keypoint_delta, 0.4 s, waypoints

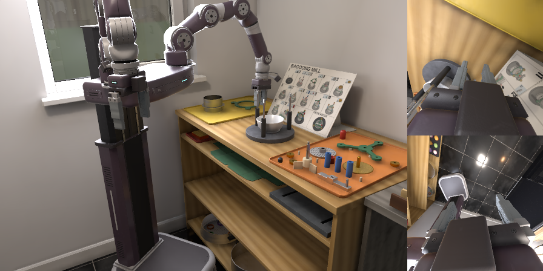R -203 273 855, 0 100 0, -48 0 -88, 94. L 261 476 1641, -9 99 -11, 76 13 63, 36. Base. Camera 572, -2 36 93, 100 5 0

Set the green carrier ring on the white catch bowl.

R500500501499499499499499499 L459512593510499508503505516 B500500500
